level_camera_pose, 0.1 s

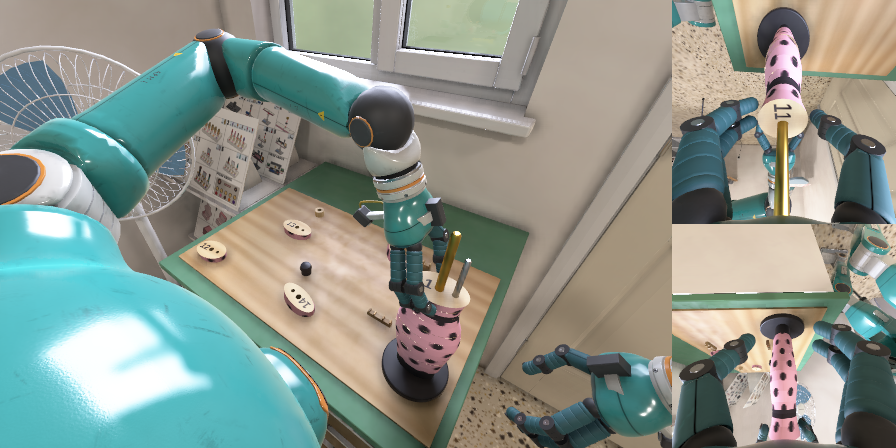R 261 442 177, -46 83 31, -56 0 -83, 64, tips 0 -41 145, 12 40 147, -12 40 147. L 132 332 276, 36 90 -23, 58 -2 81, 58, tips 0 38 145, 12 -36 146, -12 -39 147. Base. Camera 564, -1 63 78, 100 1 0
R565610294454583531444500417064t500500500i500500500m500500500 L533583319536590477558498581058t500500500i500500500m500500500 B500500500

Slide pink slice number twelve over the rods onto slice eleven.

R565610294454583531444500417065 L533583319536591477558498581064t500503500i500496500m500498500
